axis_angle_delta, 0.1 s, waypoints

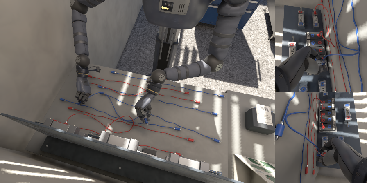R 507 -391 76, 64 -35 -69, 60 78 17, 2, tips 17 34 124, 16 58 126, 6 45 63, -10 43 56, -22 42 51. L 528 -22 97, 64 36 -68, -55 83 -8, 2, tips 16 -34 124, 16 -58 126, 7 -45 63, -10 -43 56, -22 -42 51. Base. Camera 780 11 848, -46 -13 -88, -24 97 -1

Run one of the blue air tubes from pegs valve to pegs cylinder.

right position: 3.1 3.6 0.9; rotation: 0.18 -0.13 0.97 16.7; gripper: 0.1; thumb: 0.0 1.0 -0.3; index: 0.2 -1.1 -0.3; middle: 0.0 0.0 0.0; ring: 0.0 0.0 0.0; little: 0.1 0.0 0.0
left position: 2.3 -8.0 1.7; rotation: -0.14 -0.06 -0.99 16.4; gripper: 0.0; thumb: 0.2 -1.8 -0.6; index: 0.3 1.8 -0.7; middle: 0.0 0.0 0.0; ring: 0.0 0.0 -0.1; little: 0.1 0.1 0.0
base: 0.0 0.0 0.1
